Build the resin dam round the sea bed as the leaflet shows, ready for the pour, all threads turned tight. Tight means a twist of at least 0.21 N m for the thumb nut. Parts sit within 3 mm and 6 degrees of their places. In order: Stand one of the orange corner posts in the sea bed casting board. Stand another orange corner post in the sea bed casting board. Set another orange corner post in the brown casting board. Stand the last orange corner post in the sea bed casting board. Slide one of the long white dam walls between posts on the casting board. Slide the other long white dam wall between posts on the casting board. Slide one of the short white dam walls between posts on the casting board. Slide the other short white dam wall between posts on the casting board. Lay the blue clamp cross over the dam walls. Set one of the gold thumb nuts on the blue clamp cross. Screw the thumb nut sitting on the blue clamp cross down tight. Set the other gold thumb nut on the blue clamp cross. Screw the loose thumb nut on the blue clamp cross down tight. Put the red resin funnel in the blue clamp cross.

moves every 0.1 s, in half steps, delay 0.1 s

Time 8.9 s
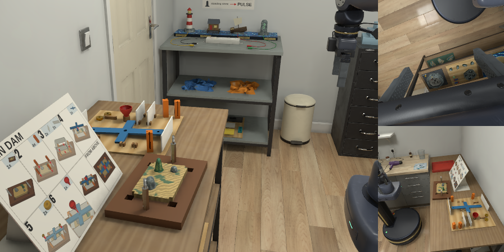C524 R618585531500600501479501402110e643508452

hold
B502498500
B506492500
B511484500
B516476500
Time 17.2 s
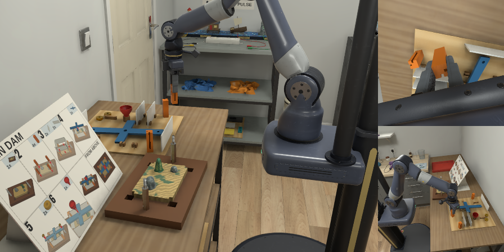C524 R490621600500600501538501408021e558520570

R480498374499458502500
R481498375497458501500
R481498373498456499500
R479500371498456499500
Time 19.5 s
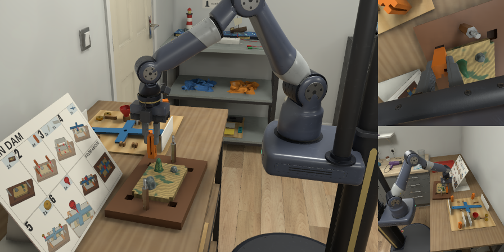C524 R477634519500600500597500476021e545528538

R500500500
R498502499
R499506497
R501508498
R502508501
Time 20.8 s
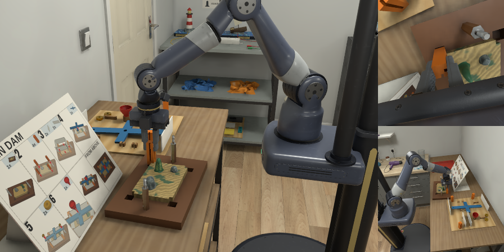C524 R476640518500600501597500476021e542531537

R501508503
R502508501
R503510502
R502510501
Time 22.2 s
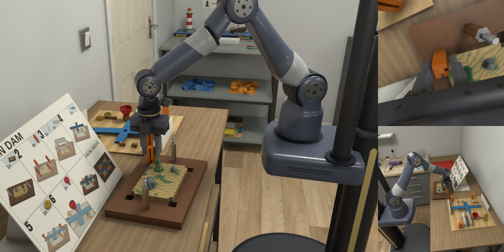C524 R476641518500600500597500476032e542530537

R504418538499512502500
R508438579500524500500
R508472615501534498503
R509490635500538500500
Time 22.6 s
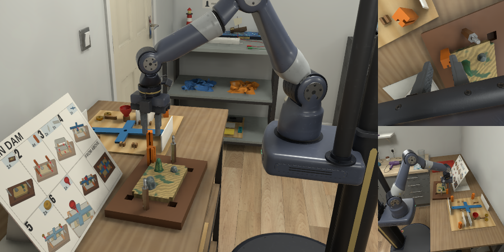C524 R477627530500600500593500464032e549524545

R510496638500540500500
R510498638500540500500
R509500635500540500500
R510500638501542498500
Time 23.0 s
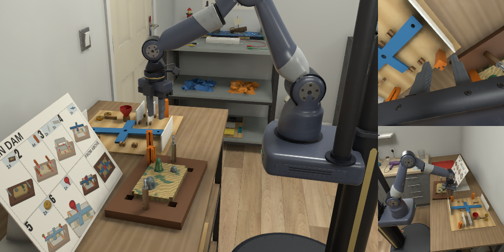C524 R478627560500600499578500438035e550523558

R508500637501542498503
R507500639502542501500
R507500639502540501500
R509500635501540498500
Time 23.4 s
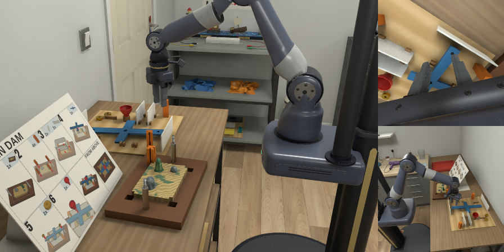C524 R479627590500600499555500416038e549525571

R509500633501540498500
R508504627502538501500
R508510608502532501500
R505522565503520499500
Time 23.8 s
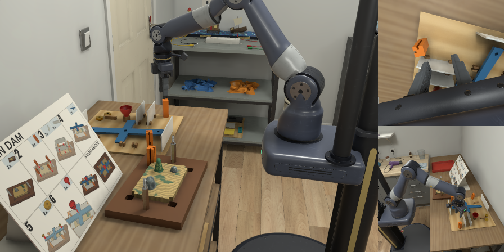C524 R480628618500600499529499404038e547532584

R502530523
R501520503
R501506498
hold
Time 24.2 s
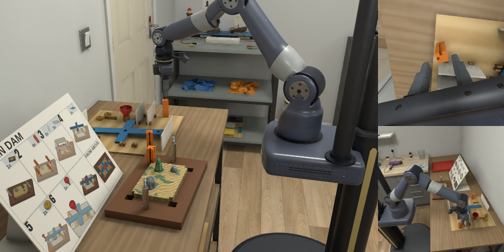C524 R481632624500600500523500403038e545534586

hold
hold
hold
R502498497
hold
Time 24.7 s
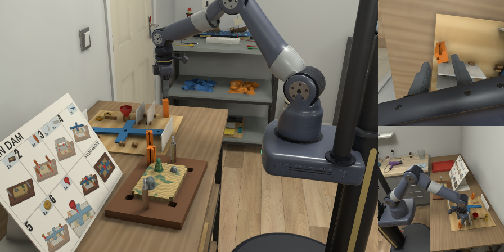C524 R481632624500600500523500403038e545534586

hold
hold
R503512499499500502500
R503528499499500502497
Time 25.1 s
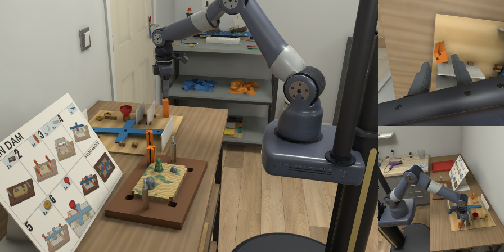C524 R481633624500600500523500403038e545534586

R503540499
R501542498
R504538498
R503528499
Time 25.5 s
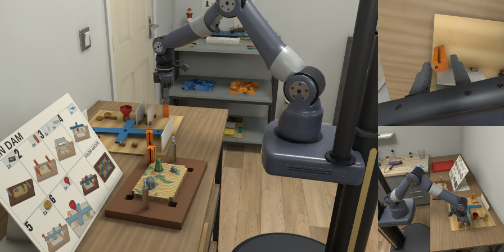C524 R481642623500600500523500403035e543537588

R502514501
hold
hold
R501498498500500500465
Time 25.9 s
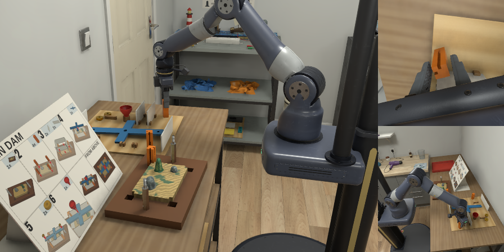C524 R481644624500600500523500403035e542538588

hold
hold
R503498499
hold
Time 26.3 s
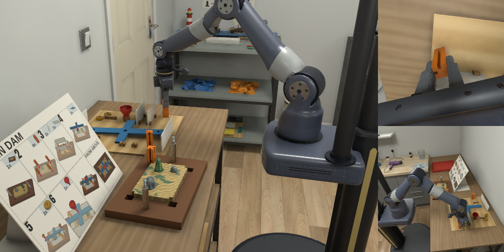C524 R481644624500600500523500403021e542538588

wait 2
R502480501
R502456501
R501430498
R501412498
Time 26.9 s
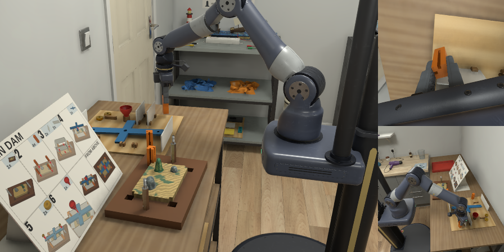C524 R481636624499600500523500403021e545535586

R503402499
R503404495
R505420463500492500500
R506440425500484500500
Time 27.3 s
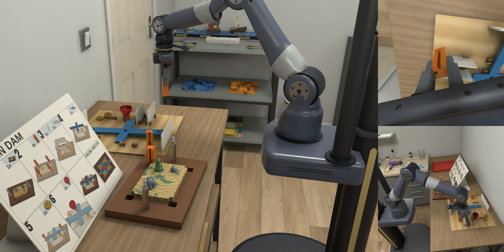C524 R481616621499600500525500403021e551528581

R511466392500480500500
R512488376500476500500
R514498370498474499500
R513500367498474499500
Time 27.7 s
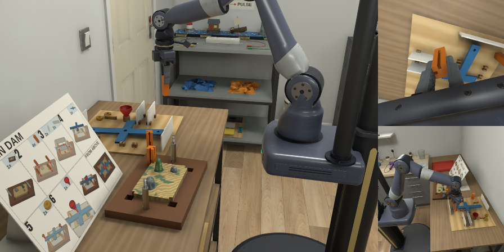C524 R483612595500600500542501409021e557520569

R515500368498474499500
R513498367500472500500
R512498369499472502500
R512498369497474501500
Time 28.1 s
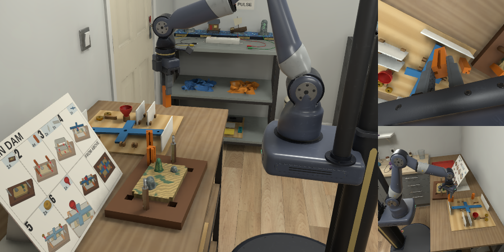C524 R486612566499600501560501420021e562516557

R515498368498474499500
R514500370498474499500
R512500369498474499500
R510498368498474499500
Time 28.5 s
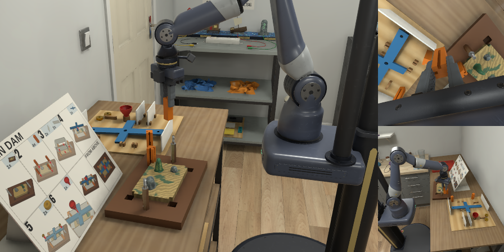C524 R489612537500600501574500433021e564515548

R510498368497474501500
R512500369497472501500
R512500369500474500500
R509498370500474500500
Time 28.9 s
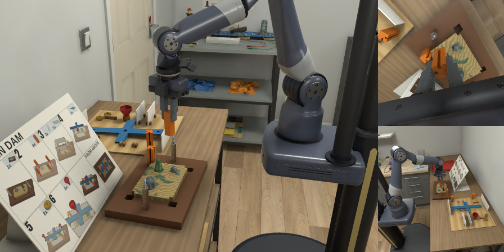C524 R492612508500600501586500449021e563517537

R510498368497474501500
R510498368497474501500
R511500371498474499500
R511508378498474499500
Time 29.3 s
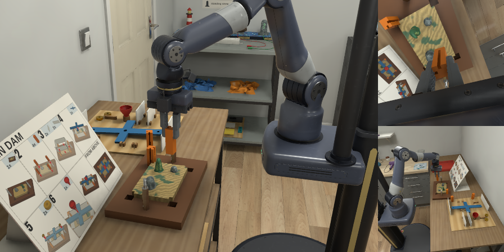C524 R494612479500600500594500467021e559523524

R508536412497480501500
R504566450499490502500
R502582482
R502582497
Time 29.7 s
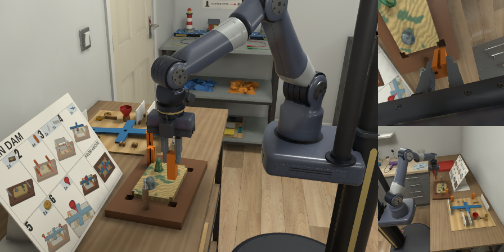C524 R496625466500600500597500476021e555530515

R501564503
R501542503
R501520503
hold
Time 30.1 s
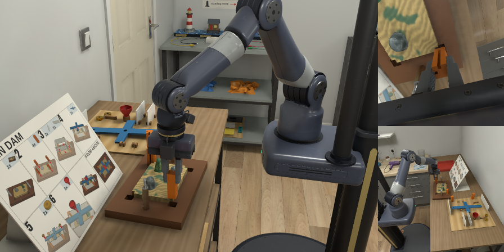C524 R496635466500600500597500476021e552533513

hold
R503498502
hold
R502498501
R500502500
